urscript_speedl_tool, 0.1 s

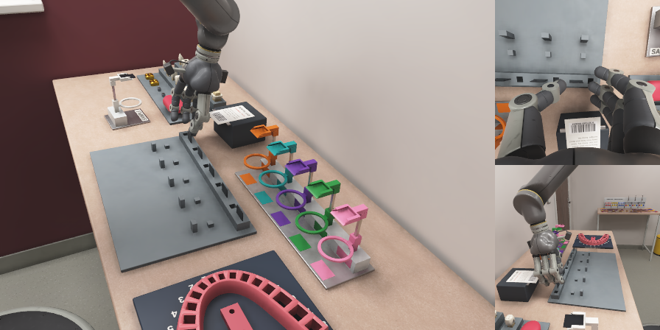R -129 518 968, -25 96 -7, -40 -4 91, 40, tips 0 -33 176, 30 38 178, 0 30 178, -30 38 178. Base. Camera 1463, 2 56 83, 100 -4 0

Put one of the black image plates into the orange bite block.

speedl(in_tool([-0.026, -0.009, 0.075, 0.00, 0.00, 0.00]), a=5)
rq_move(188)
set_thumb([0.000, 0.000, 0.000])
set_index([0.000, 0.000, 0.000])
set_middle([0.000, 0.000, 0.000])
set_ring([0.000, 0.000, 0.000])
set_base([0.000, 0.000, 0.00])
